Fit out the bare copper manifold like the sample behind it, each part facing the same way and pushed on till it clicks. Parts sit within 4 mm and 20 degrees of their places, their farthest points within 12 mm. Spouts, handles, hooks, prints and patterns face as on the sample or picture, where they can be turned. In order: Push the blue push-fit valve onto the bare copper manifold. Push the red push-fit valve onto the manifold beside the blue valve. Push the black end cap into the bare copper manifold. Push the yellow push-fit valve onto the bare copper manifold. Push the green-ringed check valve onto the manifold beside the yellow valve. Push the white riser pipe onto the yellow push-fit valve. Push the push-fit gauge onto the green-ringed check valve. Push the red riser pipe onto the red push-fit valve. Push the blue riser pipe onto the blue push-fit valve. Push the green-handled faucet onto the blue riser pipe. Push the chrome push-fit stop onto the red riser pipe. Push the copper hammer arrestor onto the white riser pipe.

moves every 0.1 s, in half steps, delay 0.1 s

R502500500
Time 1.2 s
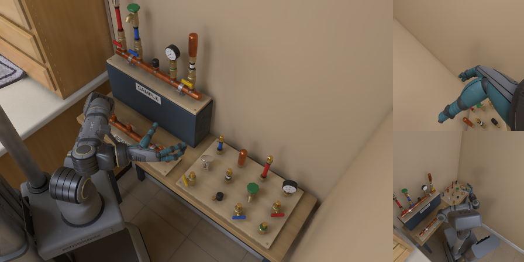C552 R491677382563500578578505437081t513490603i518589604m503590605e429709433

B500499503
B498495512
B497489524
B495483536
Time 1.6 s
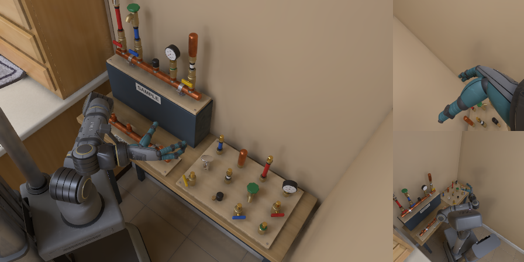C552 R490677383561500579579505439081t513490603i518589604m503590605e428709433

B494479546
B493475556
B493471564
B493468570
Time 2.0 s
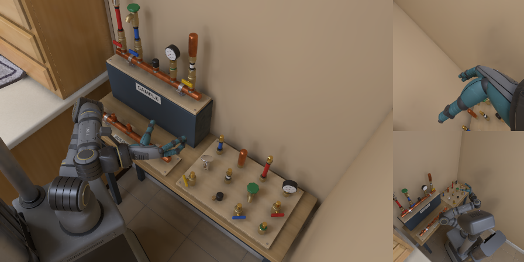C552 R489677386549500587587505451081t513490603i518589604m503590605e422709427

R504500497 B492466575
B492464578
B491464579
B492465577
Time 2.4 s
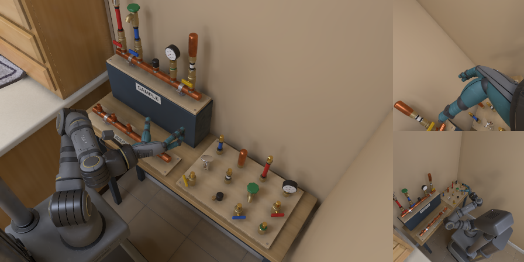C552 R487677391528500596596505472081t513490603i518589604m503590605e412709416

B492466574
B492468570
B493472563
B494476555
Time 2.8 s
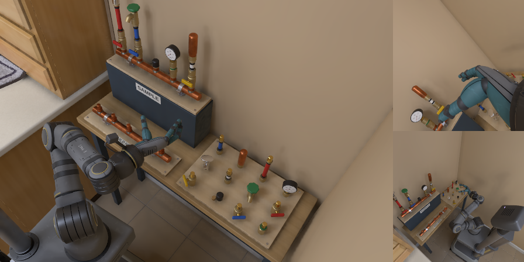C552 R484677395506500600600505494081t513490603i518589604m503590605e405709403

B495480545
B496484534
B497490522
B498495510
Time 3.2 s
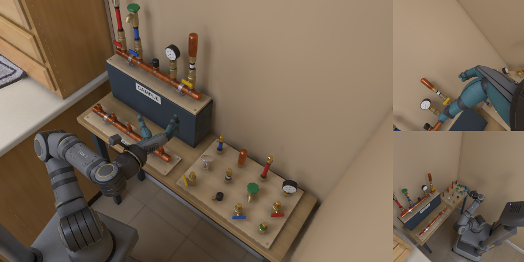C552 R482677397493500600600505507081t513490603i518589604m503590605e402709393

hold
hold
hold
R504498499500500502500
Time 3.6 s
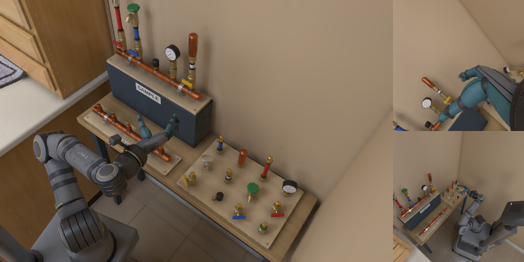C552 R482677397493500600600505507081t513490603i518589604m503590605e402709393

R508496498505502505500
R514492497510504510500
R522488496516506517500
R531482492523510524500
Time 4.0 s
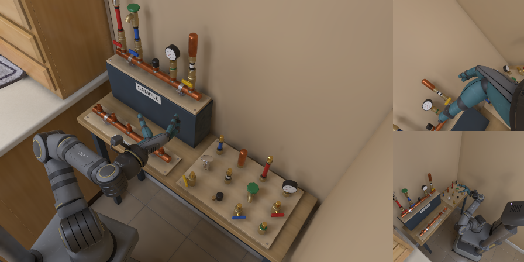C552 R483676397495495600599510505081t513490603i518589604m503590605e402708392

R541476490531512530500
R550472484540514537500e505484495
R559468480548516543500e507480493
R566468474555518550500e508478490
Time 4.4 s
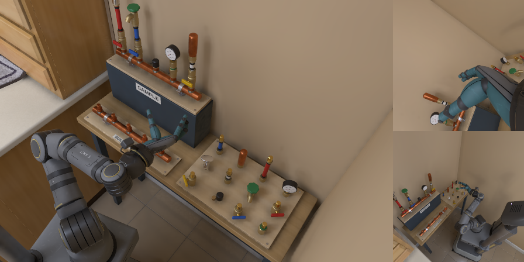C552 R490671394504477597596526503081t513490603i518589604m503590605e402706391

R571466469564518554500e505474487
R576468462573518559500e507472484
R581472457582518561500e509470482
R586478452589518566500e508468480
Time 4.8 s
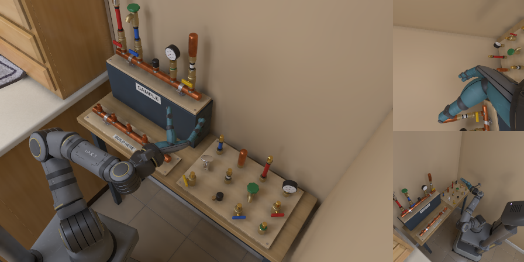C552 R503665388526446580583554510081t513490603i518589604m503590605e403701389

R589484447598516568500e510464478
R588492443606516568500e511464475
R588502441616514566500e513464473
R584514442624514567500e513464473
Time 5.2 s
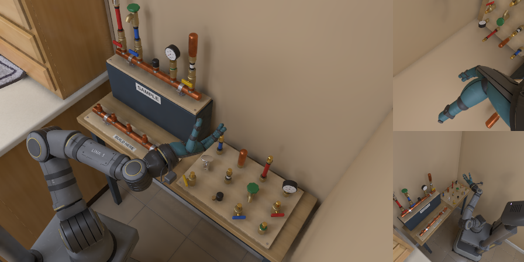C552 R519661377558427537560569541081t513490603i518589604m503590605e405694385

R580526443630514565500e514464471
R575536448633514563500e516464468
R568548453639514559500e520464467
R562556463644514554500e519466465
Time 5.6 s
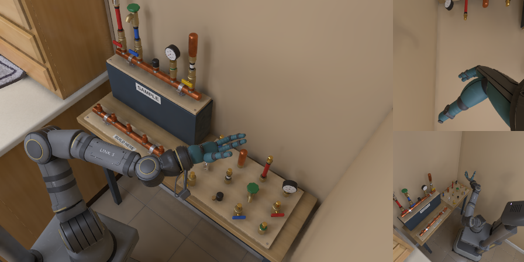C552 R535668364585456473543531585081t513490603i518589604m503590605e409686379

R553562471645518550500e521466465
R547568480646520546500e523468465
R538570488645524542500e523470465
R530570498644526538500e525472462
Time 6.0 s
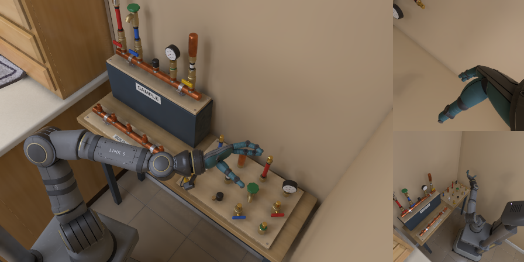C552 R544681359585518450553468578081t513490603i518589604m503590605e413681373

R524566505640530535500e525474462
R519564512635534530500
R513558516630538527500
R510556518623540524500e526478466
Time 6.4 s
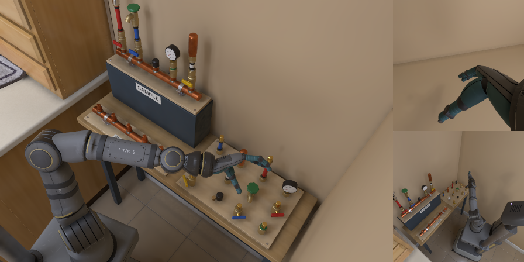C552 R547694361569567472573435522081t513490603i518589604m503590605e417677367

R504552520615542523500e523480465
R502546518604544522500e524482469
R498542519596544519500e523486471
R495538517585544517500e521488473
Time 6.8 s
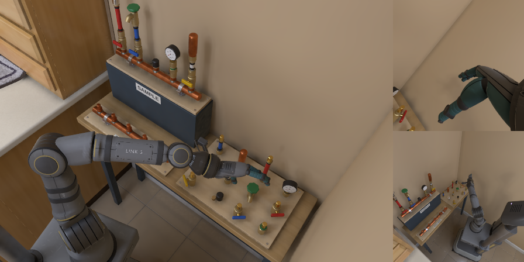C552 R547703364557582503578447468081t513490603i518589604m503590605e420674362

R495534515577542515500e520490476
R495528515566540513500e518492480
R495524513556536513500e517494482
R492520512547532511500e513496485
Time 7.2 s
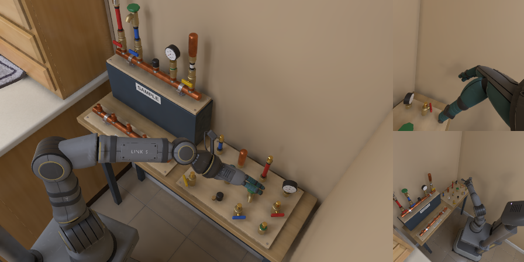C552 R546708368554580526569477431081t513490603i518589604m503590605e424672358

R493518507537528509500e512496487
R495512507528522507500
R497508505519514504500
R499504504511508504500
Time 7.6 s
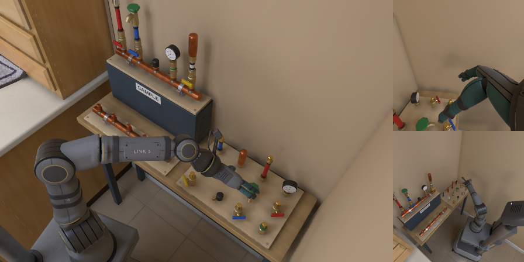C552 R544711370555576535557497418081t513490603i518589604m503590605e426672356

hold
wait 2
R500500500
hold
R502508498500494500500t500504501i500496501m500496500
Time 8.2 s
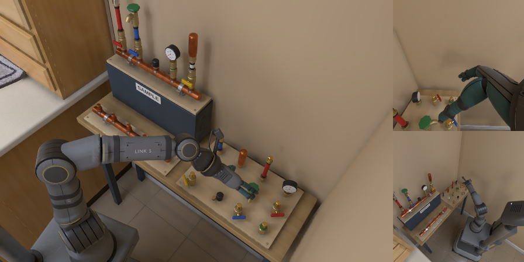C552 R544711370555576536555500417081t513490603i518589604m503590605e426671356

R507526494500482500500t500510501i500490501m500490500
R512544487502470500500t500511501i500488501m500488500
R515552485502460500500t500513500i500488500m500488500
R515552483502456500500t500511500i500489500m500488500
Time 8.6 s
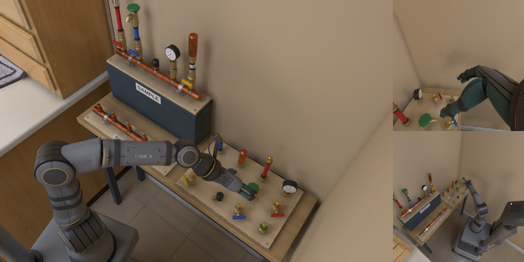C552 R545715369551575541562500422069t513498605i518579606m503581605e427671353

R516550480500456498500t500511500i500489500m500488500
R516546478500458498500t500513500i500489500m500488500
R516544478500460500500t500503500i500499500m500499500
R514542479500460500500t501517497i500490498m500495499
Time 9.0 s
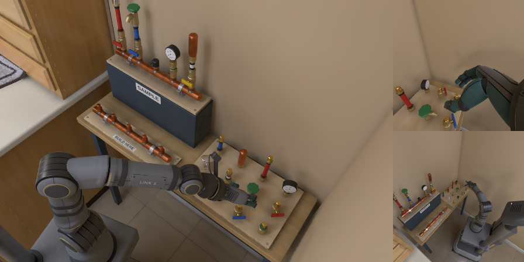C552 R547725366537575555582501443038t513514605i518564606m503565605e433670343

R512542479500460500500t500501500i500495500m500495500
R512540481500458498500t500503500i500496500m500495500
R513542485501456496500t500505500i500496500m500498500
R512544489501454496500t502523493i499486496m500494498
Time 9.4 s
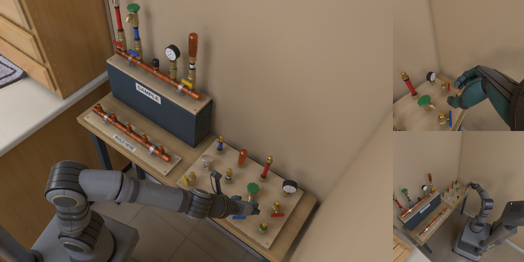C552 R548733362522575562594501465029t513519604i518559605m504561605e441670339

R511546492502454498500t500499500i500501500m500499500
R509548496502456498500
R508552498502456500500
R507556505502458500500
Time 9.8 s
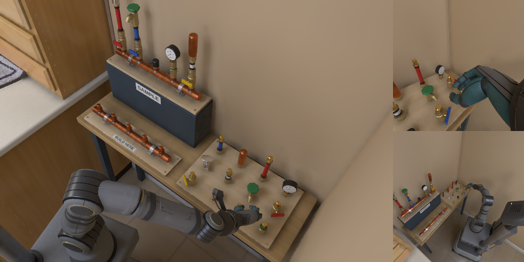C552 R550740361508574567599500488020t513525603i517557605m503559605e449673336

R504558511500464500500
R502554520500474500500
R500536518500486500500
R498518511
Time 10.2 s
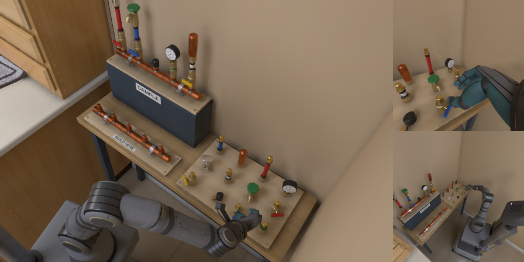C552 R550749363493574567599500510028t513519604i518560605m503560605e460677332

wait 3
R500500502
hold
R501500504
hold
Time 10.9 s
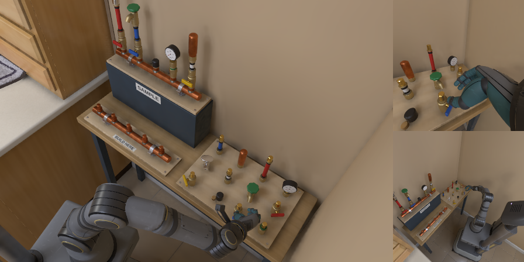C552 R550752364491573567599500513028t513519604i518560605m503560605e462678332

hold
hold
R498508513
R499518525
R495530538500498500500
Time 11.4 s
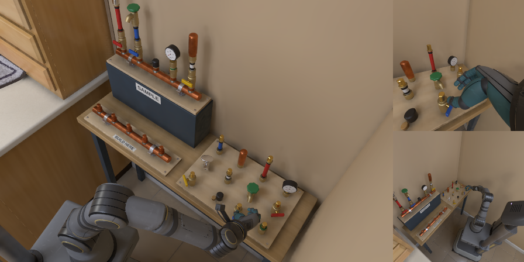C552 R550753365491573567599500513028t513519604i518560605m503560605e462678332

R494536542t500503500i500497500m500497500
R495534538t500505500i500495500m500495500
R498528529
R498518519t500504500i500495500m500495500
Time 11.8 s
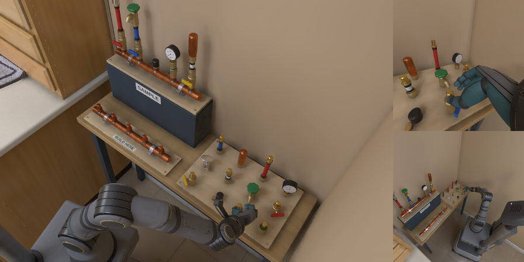C552 R549758371491573567599500513023t513521604i518557605m504557605e464680332

Rt500503500i500495500m500495500
Rt500503500i500495500m500495500
Rt500504500i500495500m500495500
Rt500499500i500495500m500495500
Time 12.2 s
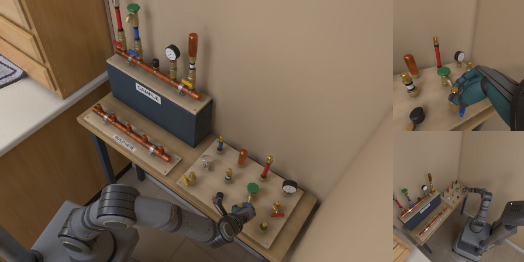C552 R549760373491573567599500513013t513525604i518551605m504551605e465680333

Rt500503499i500498499m500499499
R500500502t500509497i500496498m500499498
R500496502t501515495i500494497m500498498
R500478502t501515495i499493497m500496498
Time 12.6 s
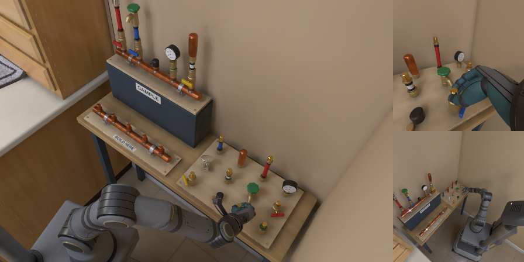C552 R549760373491573567599500513012t513525604i518549605m503550605e465680333

R497456505t501511497i499494498
R481430516500504500500t501508498i499495498
R461416530498506500500
R437418550498510498500t502509498i500494498
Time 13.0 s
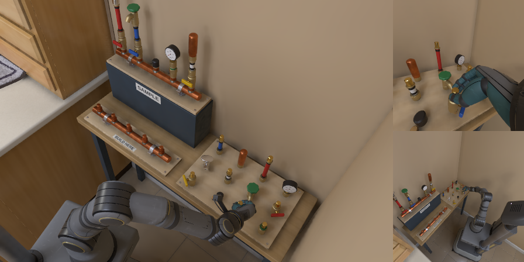C552 R548754374491573567599500513011t512527604i517549605m503550605e461678334

R417432564498512498500t502511497i500493498
R405446573498514500500t502513496i500492497
R400458578498514500500t501512496
R398464580498516500500m500495498
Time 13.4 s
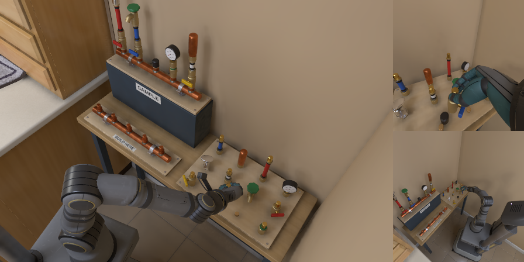C552 R533740385497574567600500505010t513527604i518549605m503550605e438670341

R398470580498516500500
R398472580498516500500
R396474580500516500500
R396474582500516500500e374536544
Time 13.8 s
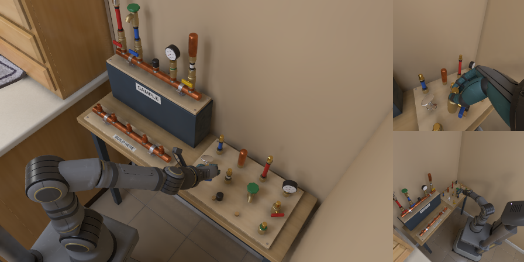C552 R515735399504575566600500495010t513527604i518549605m503550605e417671344

R396476582500518500500
R396482582498518502500
R396486580496518503500
R396488580496520503500
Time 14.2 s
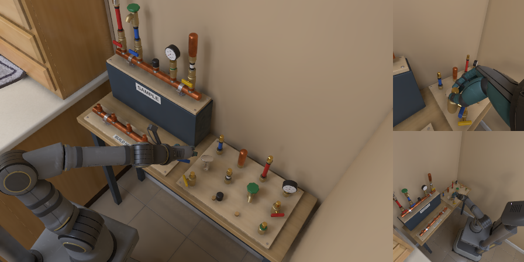C552 R499731412510575565599499486010t513527604i518549605m503550605e399679353

R396488580498520502500
R396488582498520502500
R396486582498518502500
R396488582498518502500e462578516
